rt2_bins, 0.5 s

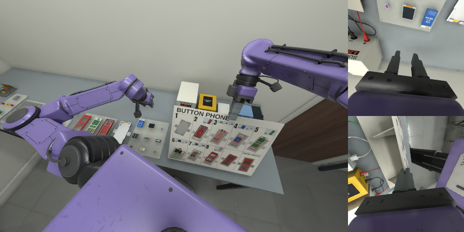R 445 -20 276, -47 -15 -87, -81 -32 49, 2. L 379 372 163, 35 13 -93, -34 94 0, 33. Base. Head 32 56. Camera 111 38 652, 47 30 -83, 53 -85 0

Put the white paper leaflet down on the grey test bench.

0 128 128 121 128 128 128 255 128 128 128 128 128 128 167 128 128 128 128 128
